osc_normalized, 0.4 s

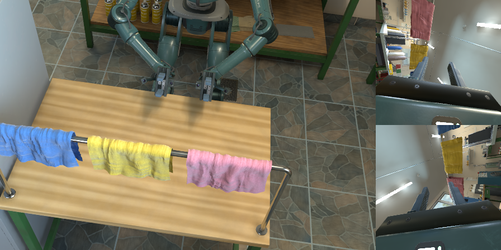R 674 -89 1019, 84 -1 54, 54 0 -84, 49. L 672 87 1027, 82 0 57, -57 1 82, 49. Base. Camera 1755 58 2210, -61 -2 -79, -11 99 7

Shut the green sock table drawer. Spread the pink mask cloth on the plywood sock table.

[0.014, -0.006, 0.072, -0.001, -0.060, 0.004, 0.11, 0.000, 0.000, 0.000, 0.000, 0.000, 0.000, 0.10, 0.000, 0.000, 0.000]
